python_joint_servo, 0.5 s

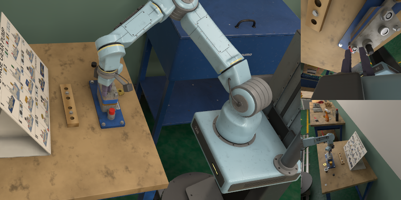R joints -115 -64 -99 105 -92 90 49, 530 -162 112, -1 1 -100, -66 -75 0, 19. Torso joints 524. Camera 821 788 1071, -32 -65 -69, -94 28 17
arm.servo_j([-2.012, -1.113, -1.730, 1.827, -1.610, 1.578, 0.862])
arm.gripper.move(0.019)
torso.move(0.524)

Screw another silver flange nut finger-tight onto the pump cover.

arm.servo_j([-2.001, -1.099, -1.732, 1.863, -1.607, 1.563, -0.136])
